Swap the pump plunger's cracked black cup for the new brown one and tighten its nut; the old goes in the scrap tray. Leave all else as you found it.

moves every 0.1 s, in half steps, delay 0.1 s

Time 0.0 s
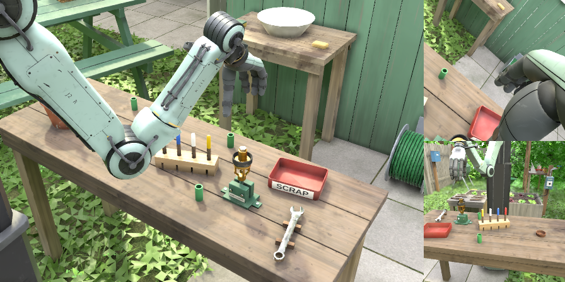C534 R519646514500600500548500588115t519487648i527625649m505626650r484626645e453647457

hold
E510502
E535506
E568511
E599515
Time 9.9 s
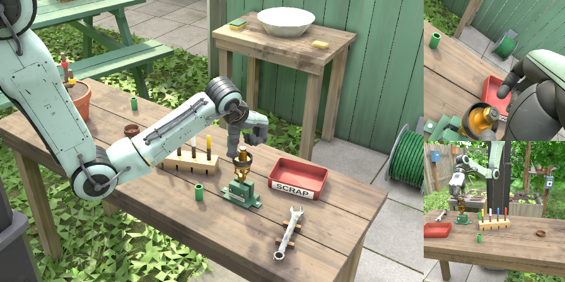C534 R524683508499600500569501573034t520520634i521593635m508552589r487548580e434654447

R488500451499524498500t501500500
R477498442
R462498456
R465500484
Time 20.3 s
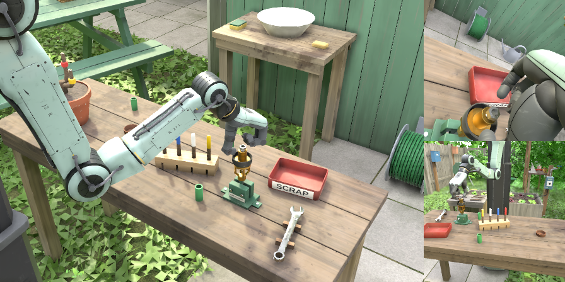C534 R524682508500600500584500555034t521520634i521593635m508552589r487548580e431655447

hold
R493498468
R486498438
R468498444
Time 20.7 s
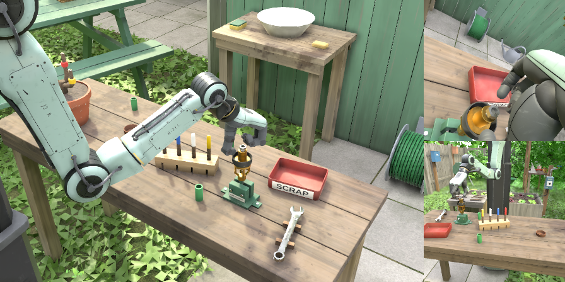C534 R523682505500600500584500555034t521520634i521593635m508552589r487548580e430655446

R459498468
R477500500
R504500525
R512502533
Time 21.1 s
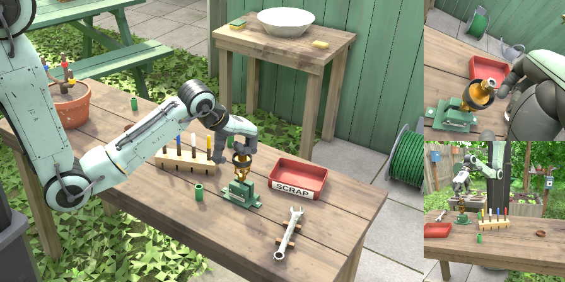C534 R516681498500600501584499554034t521520634i521593635m508552589r487548580e422656441

R508500531
R494500529
R486502528
R492500526
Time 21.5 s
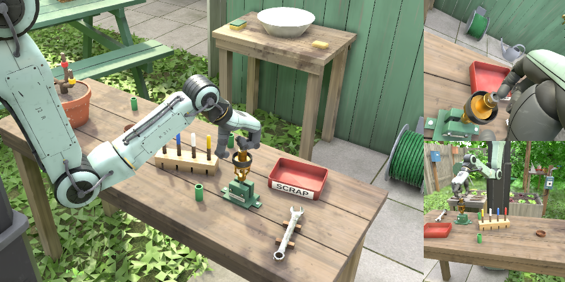C534 R518681504500600500584500554035t521520634i520596635m508552589r487548580e426656444

R505500524i501496500
R527500510
R539502498
R528500497i500501500
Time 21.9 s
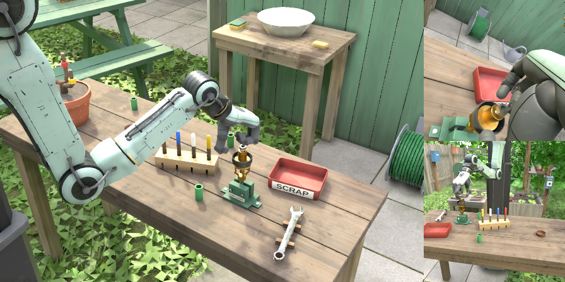C534 R521682508500600500584500555033t521520634i521592635m508552589r487548580e430655447

hold
hold
hold
R493500468
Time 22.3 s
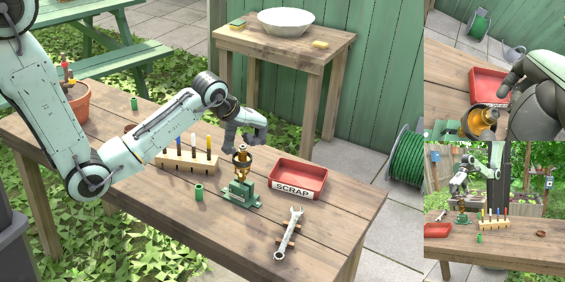C534 R523682508500600500584500555034t521520634i521593635m508552589r487548580e431655447

R486500438
R471500444
R459498468
R476500501
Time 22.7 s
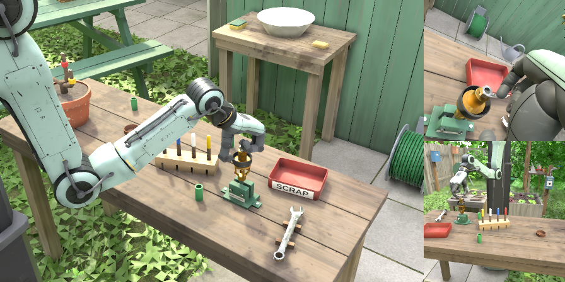C534 R520682499500600501584500555034t521520634i521593635m508552589r487548580e425656443

R502502526
R514502532
R512500529
R514500525
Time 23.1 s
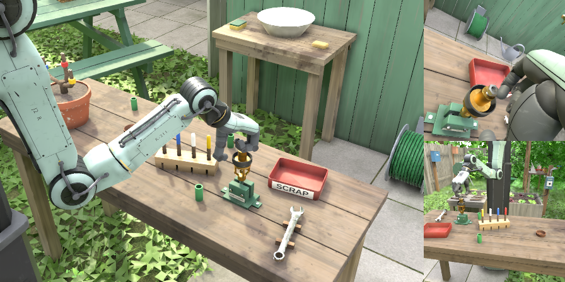C534 R519681501500600500584500554034t521520634i521593635m508552589r487548580e426656443

R519500518
R521500522i500499500
R518502524
R512500516
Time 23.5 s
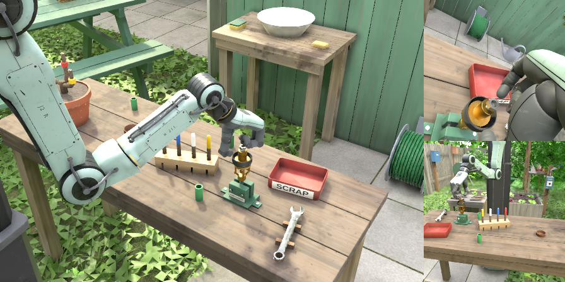C534 R522682506500600500584500554034t521520634i521593635m508552589r487548580e429655446

hold
hold
hold
R500500500500528500500t500502497i500498497
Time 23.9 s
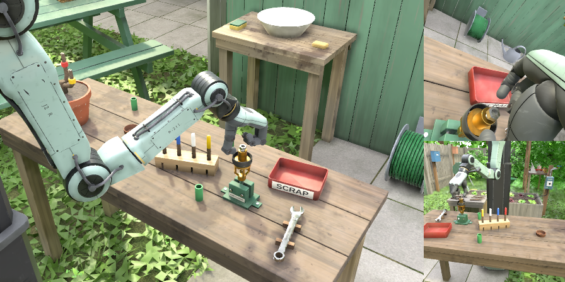C534 R523682508500600500584500555034t521520634i521593635m508552589r487548580e431655447

R500500500500556500500t501505495i501495495
R497500500500566500500
R497500500500568500500t501503497i501496498
R499500498499570498500t501502499i501496500
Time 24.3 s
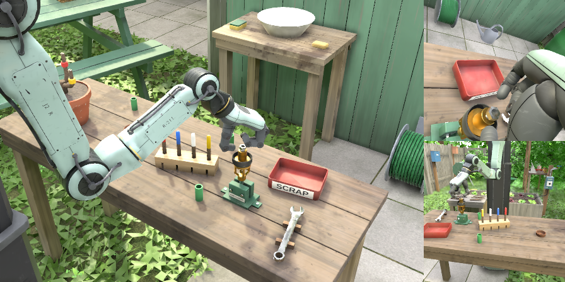C534 R523682508500600501597500524027t522524630i522588631m508552589r487548580e430655449

R500500500497572500500i500495500
R498500501498560501500t500502500i500495500
R498498501500532500500t500505500i501495500
Ri501495500
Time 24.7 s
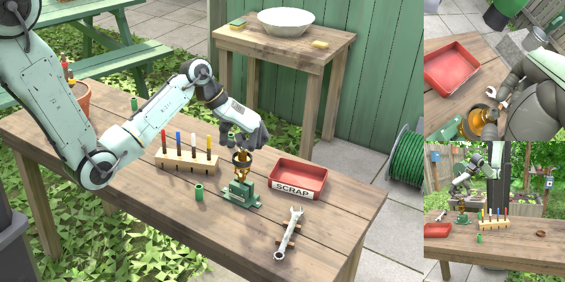C534 R523682507500600501596500473023t522526629i523583630m508552589r487548580e433653456

Rt500504500i501495500
Rt500503500i500495500
Rt500503500i500495500
Rt500503500i501495500
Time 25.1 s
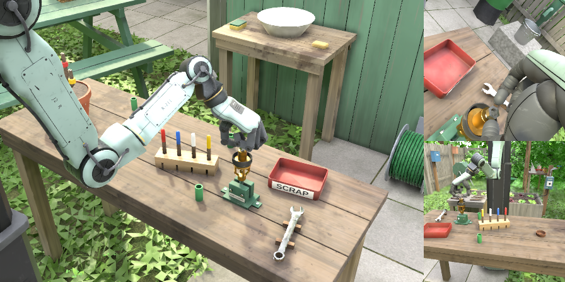C534 R523681507500600501595500469014t523531629i524577631m508552589r487548580e434653456

Rt500504500i501495500
Rt500504500i501495500
Rt499504500i500495500
Rt500504500i499500500
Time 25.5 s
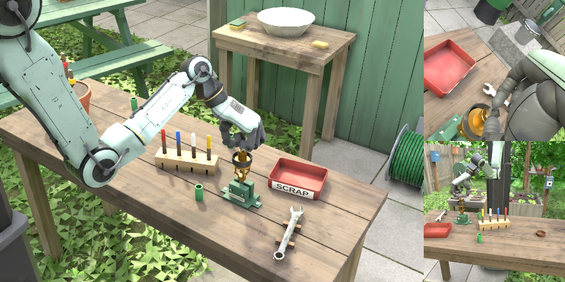C534 R523681508500600501595500469007t523536629i524571631m508552589r487548580e434653456

Rt500504500
R500502500498488501500t500504500
R500500500498460501500t500504500
R502500499500436500500t500501499i501497499
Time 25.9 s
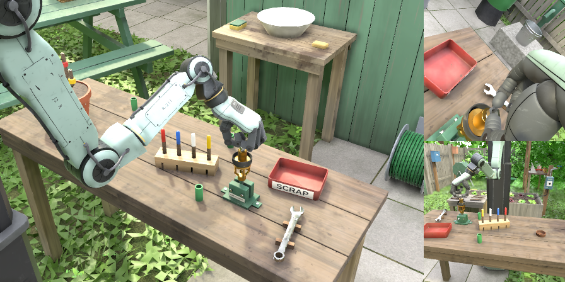C534 R523682508500600500596500473003t522540629i524571631m508552589r487548580e434653456

R502500499502430499500t500503497i501494497m500500497r500501497
R503500500502432499500m500499496r500500496
R501502502502432499500t500504498i501494498
R501500502502432499500t500506498i501494498m500500496r500500497
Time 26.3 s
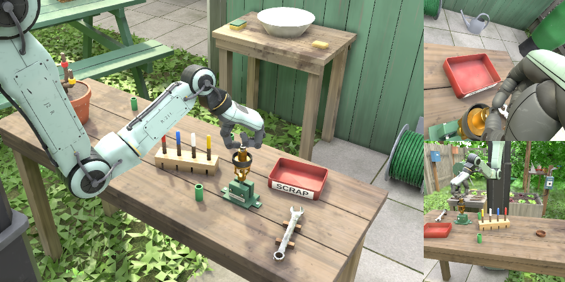C534 R523681508500600500597500522003t522539628i524570630m508552587r487549577e430655449

R501500502500434500500m500500496r500500497
R501502502500436500500t501507497i501493497m500500496r500500497
R501502502501434502500t501508497i501492497m500500496r500500497
R501502502501430502500m500500496r500501497
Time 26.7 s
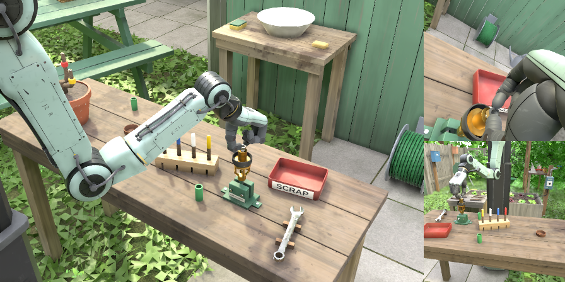C534 R524681508500600499574500567002t522539629i524570631m508551582r487548573e433654447

R501502502500428500500
R500502503500426500500t502509496m500501498r500501497
R500502503501422502500
R498502501500418503500m500501498r500501498
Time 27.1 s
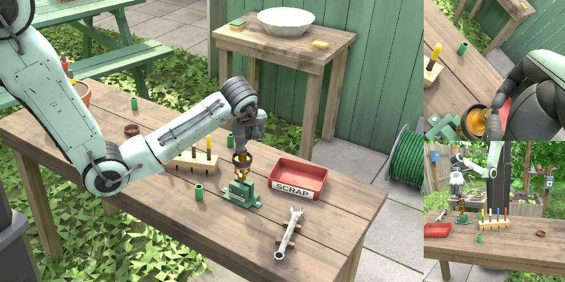C534 R524681509501600500527500596002t522539629i524570631m508552578r487550570e444652449

R500502500500418503500
R501492502500446503500m500502498r499502499
R498482501498480501500
R497484500
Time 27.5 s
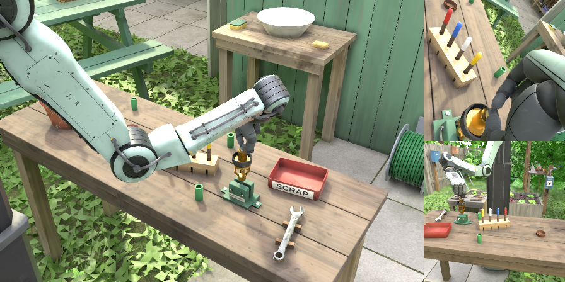C534 R524681509500600501474499596003t522539629i524570631m508553576r487551568e458645453

R497492500500500500500
R500498500
hold
hold
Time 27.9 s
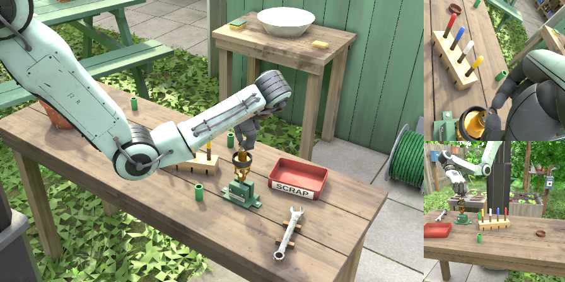C534 R523679509500600500472500596003t523540629i524570632m508554575r486552567e459645453

hold
R499482496
R499468488
R500478470
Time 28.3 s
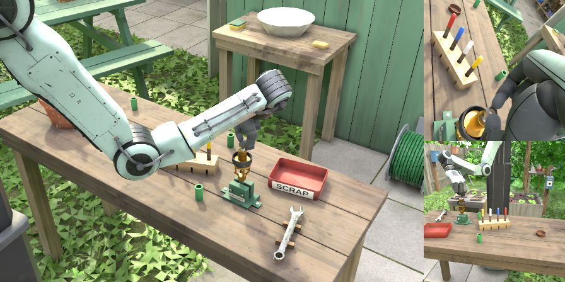C534 R523676508500600500472500596003t523540629i524570632m508554575r486552567e460644453

R500500450
R499524428
R496542415
R496556415
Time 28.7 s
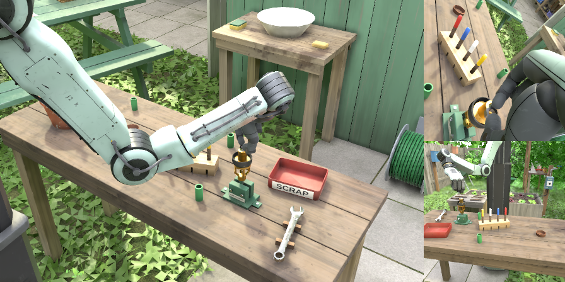C534 R523678495500600501472500596003t523540629i524570632m508555575r486552567e456647447

R498566421
R499576428
R499582436
R499584438t501508497i502492495
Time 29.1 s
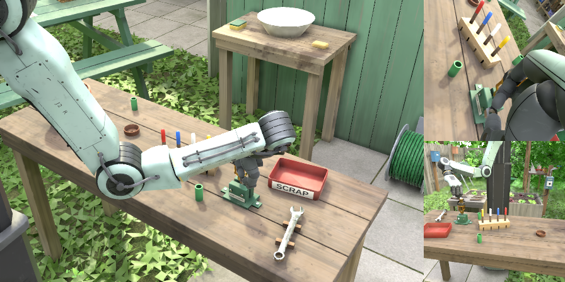C534 R523691480500600501472499596003t523540629i524570632m508555575r486552567e452649442

R498584441
R500588453
R499592468
R501582484
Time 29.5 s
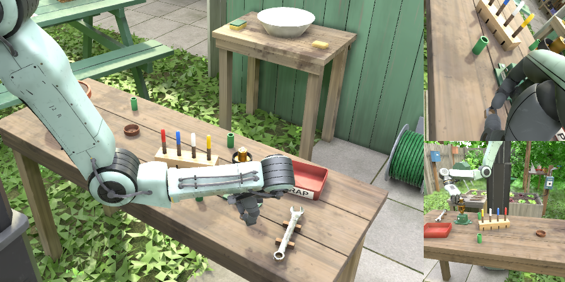C534 R522711468500600501472499596003t522539629i525569631m508555575r486552567e451650438

R501564494
R500542500
R498524501t501506497i501494497
R498510501t500502499i500498499
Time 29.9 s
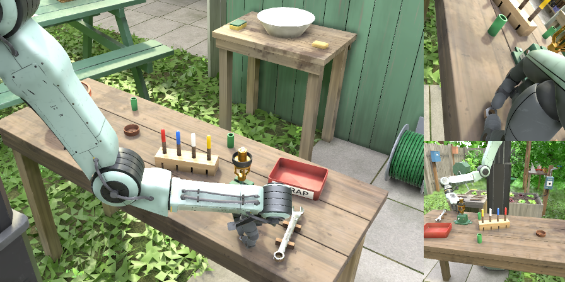C534 R523726465500600500472500596003t522539629i525569631m508555575r486552567e453649437

Rt500499500i500501500
hold
Rt500499500i500502500
Rt500498500i500502500
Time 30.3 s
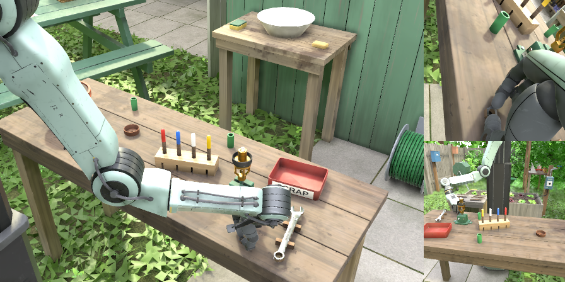C534 R522727465500600500472500596004t522539629i525570631m508555575r486552567e453649437

Rt500496500i499503500
Rt500493501i499507500m500499504r500498503
Ri499508500m500499507r501497507
Rt500498500i499506500m500500507r501497508
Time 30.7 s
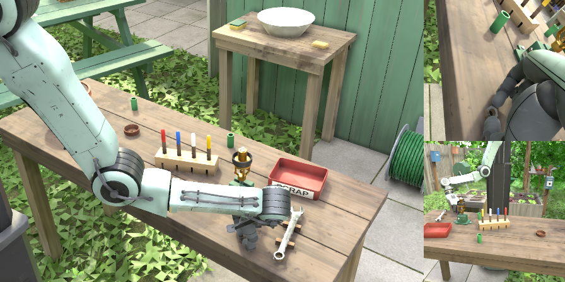C534 R522727466500600500472500596010t522535629i524574631m508554576r486551568e452649437

Rt500500499m500500507r500499507
Rm500500506r500500505
Rm500499505
Rm500499504r500500502
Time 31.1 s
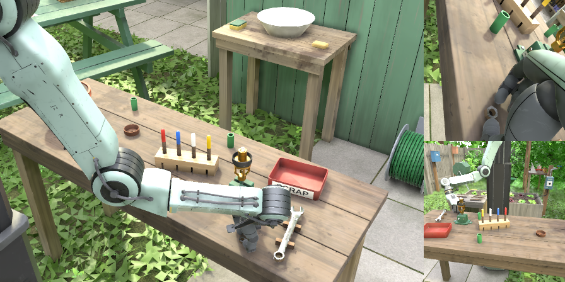C534 R522727466500600500472500596015t522532629i523580631m508553586r486549577e452649437

hold
hold
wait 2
R500488500
R500476500
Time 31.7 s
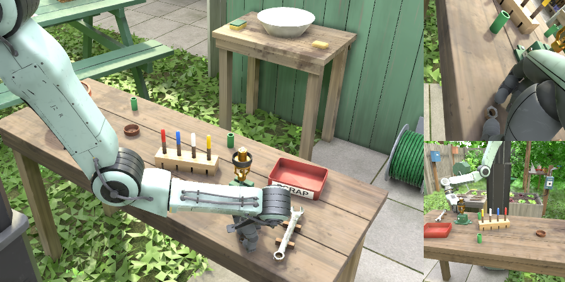C534 R522727466500600500472500596015t522532629i523580631m508552590r486549579e452649437

R500470500
R500472500
R500482500
hold
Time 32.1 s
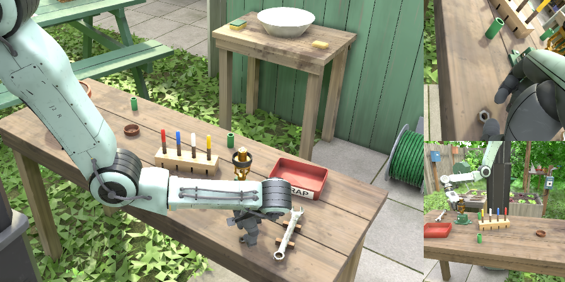C534 R523721465500600500472500596015t522532629i523580631m508552590r486549579e451650437

hold
hold
Rt500497505i499505507m499500505
Rt500485515i500519517m499502524
Rt502469519i503534518m498526548
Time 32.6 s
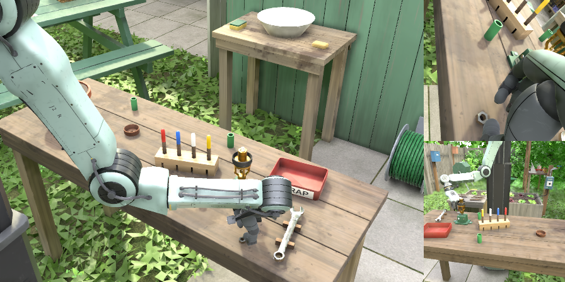C534 R522720465500600500472500596016t522532630i523581633m508552591r486549579e451650437

Rt500466514i505535510m500564552
Rt498471504i507524501m501561533
Rt496485498i506510498m502544510
Rt497493498m501520500
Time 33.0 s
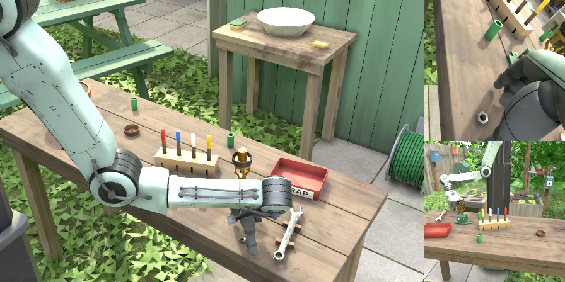C534 R523720465500600500472500596101t522494650i527622650m507606650r486549579e451650437

hold
Rt500499500i500501500
R500496500t500503501i500495501m500498500
R500480500t500506501i500491501m500494500
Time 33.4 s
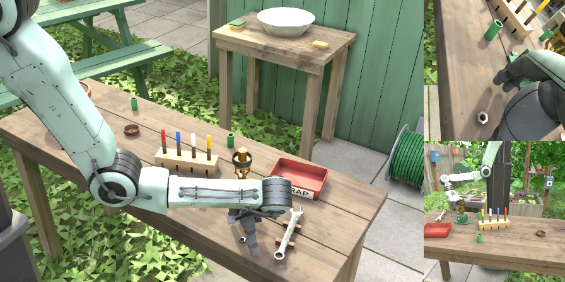C534 R522720465500600500472500596115t519487648i531625649m508626650r486549579e451650437

R501460504500502500500t500510501i500488501m500491500
R504436512t500510500i500490500m500490500
R508418521500504500500t500510500i500490500m500489500
R515412536500506500500t500510500i500490500m500489500
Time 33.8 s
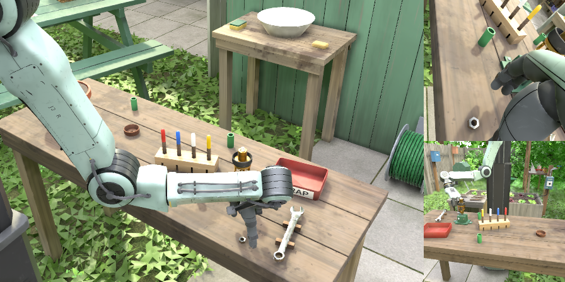C534 R523709467501600500473500596094t520499649i531611650m508615650r486549579e450650438

R518416547500508503500t500511500i500489500m500489500
R522418553500510503500t500511500i500489500m500490500
R522422556500510500500t500510500i500489500m501489500
R522422559502512499500t500510500i500489500m501489500
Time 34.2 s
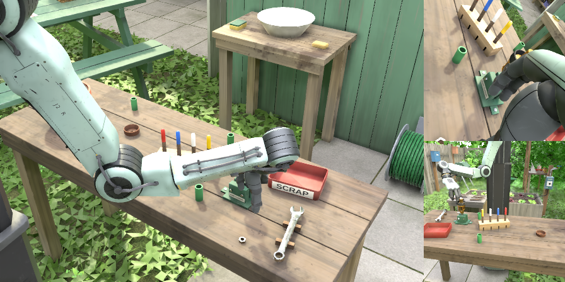C534 R527693476500600500479500598071t520511649i531599650m508602650r486549579e454649440

R517426560501512502500t500509500i500495500m500489500
R507436570501514502500t500509500i500495500m500495500
R492452579502520499500t500503500i500496500m500495500
R476478581502522499500t500503500m500496500
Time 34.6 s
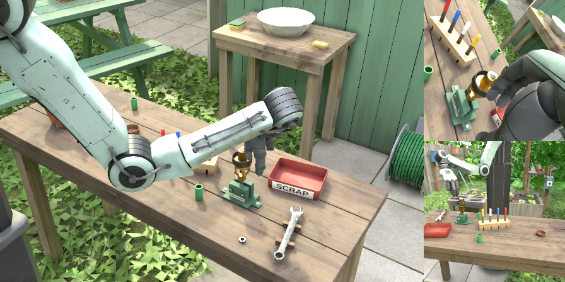C534 R530675493500600500491500600046t519523649i531588650m508590650r486549579e458646447

R465498576500522500500t500500499i500499500m500499500
R468508557500518500500t500506499i500497499m500497499r500500499
R478510534503512500500t500502500i500499500m500499500r500500501
R491506514t500503500i500498500m500498500r500499500
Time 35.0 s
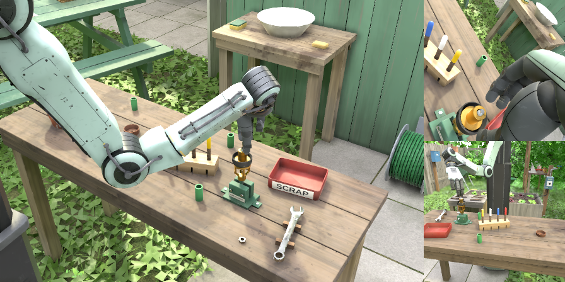C534 R523674507500600499506501600039t520527648i531584650m508586650r486549579e451649450

Rt500499500i500501500m500500501r500500501
R500500500i500501500
hold
R500504500m500500499
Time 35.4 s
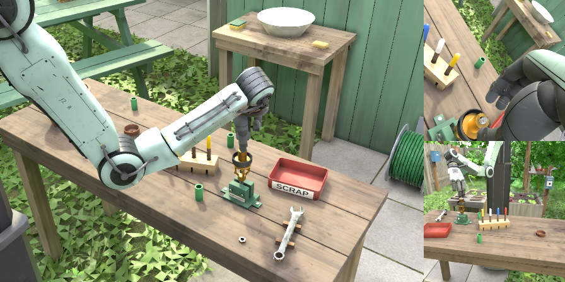C534 R523675508500600500507500600040t520527648i531585650m508586650r486548580e451649450

R500518500499500498500
R500534500t500501500i500498500m500497499
R499540498t500504500i500495500m500495500
R499534498
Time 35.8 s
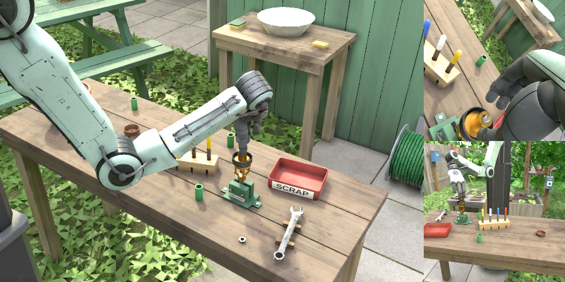C534 R523679508500600500507500600039t520526648i531585650m508585649r486549580e449649450

R500518500t500504500i500495500m500496500
Rt500503500i500495500m500496500
R500500500t500503500i500495500m500496500
Rt500503500i500495500m500496500
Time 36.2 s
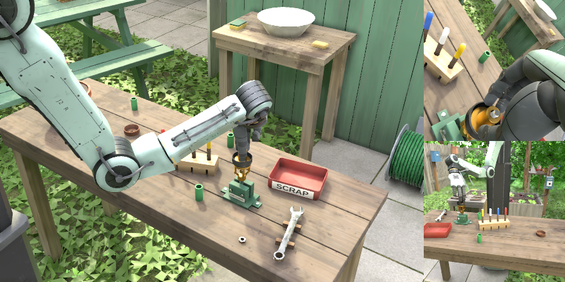C534 R523684508500600500507500600027t520531648i531577650m508578650r486549580e448650449

Rt500503500i500495500m500496500
Rt500503500i500495500m500496500
Rt500504500i500495500m500496500
Ri500499500m500495500
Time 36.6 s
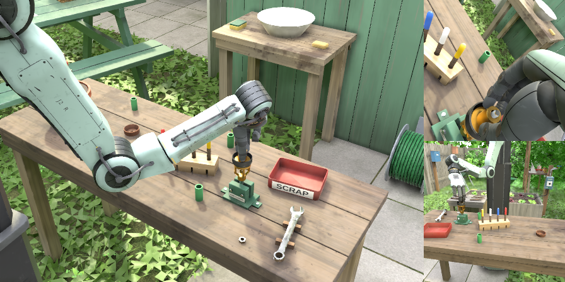C534 R523684508500600500507500600020t520534648i531572650m508574650r486549580e448650449

Ri499498499m500499499
Rt500509498i499495498m500497498r500500497
Rt501513496i499492497m499495497r500500496
Ri499493498
R500496500t501513497i499492498m500493498r500500497
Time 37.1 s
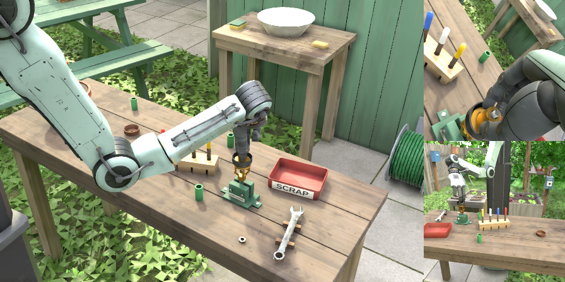C534 R523684508500600500507500600016t520536648i531570650m508572649r486549577e448650449

R500480500r500500497
R500460500r500500497
R500448500r500501497
R500442500t502513496r500501497
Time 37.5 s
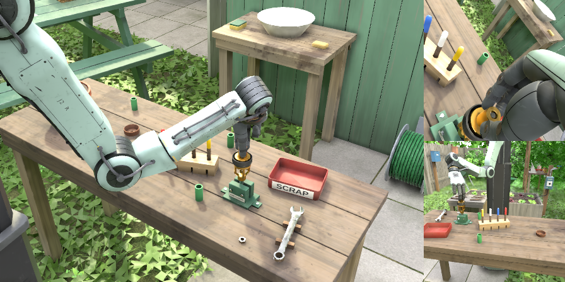C534 R523679508501600500507500600015t519537649i532570650m509572650r486549574e449650450

R500442500t503515495i498492497m499493496r500501497
R500448503t503517495i498491497m499492496r500501497
R502474513t503518494m499491496r500501497
R507502530t503518495i497490497m500492497r500501498
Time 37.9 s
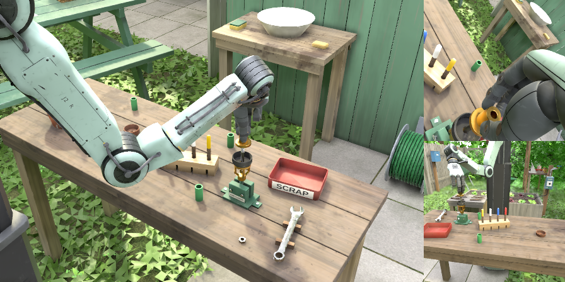C534 R523667508501600500507500600014t519537648i531570650m508571649r486550570e453648451

R512532549i497490496r500501498
R514554565
R516566575
R519568578
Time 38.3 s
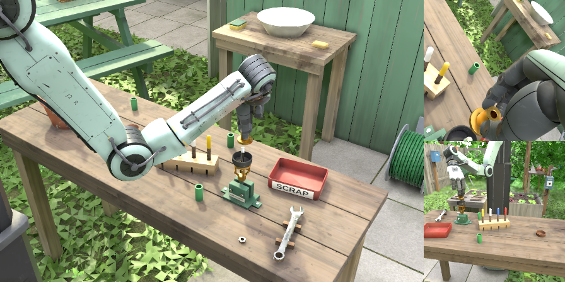C534 R526675521500600499507501600014t519537648i531570650m508571649r486551567e456646457

R519570578
R517570580
R516568578
R517566572
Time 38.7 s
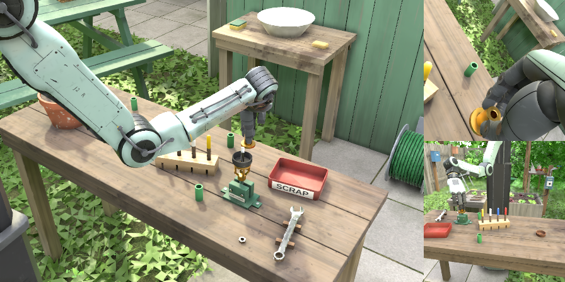C534 R529689536499600499507501600014t519537648i531570650m508571649r486551567e459642463

R514570559
R511574544
R508574527
R503568510
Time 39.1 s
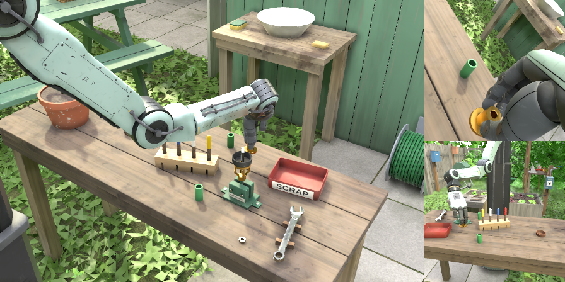C534 R532705549499600499507501600014t519537648i531570650m508571649r486551567e465636472

R498556501
R499536498
R502518499t502509498i499495499m500496499
Rt499500500i500499500m500499500
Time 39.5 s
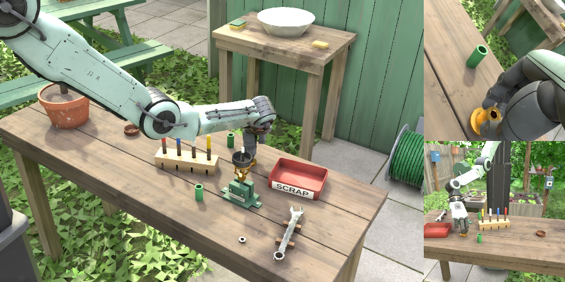C534 R533718551500600499507501600014t519537648i531570650m508571649r486551567e469632475

R500500500t500499500i500501500m500501500
hold
Rt500500499i500501500m500501500
Ri500501500m500502500
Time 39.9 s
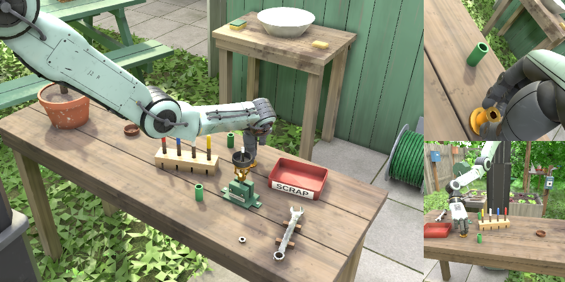C534 R533718551500600500507500600018t519535649i531571650m508572650r486551567e469632475

Rt500496500i500505500m500506500r500500501
Rt501491500i500512499m500512499r500498506
Rt501490500i499513499m500511500r500497508
Rt500494501r500497508
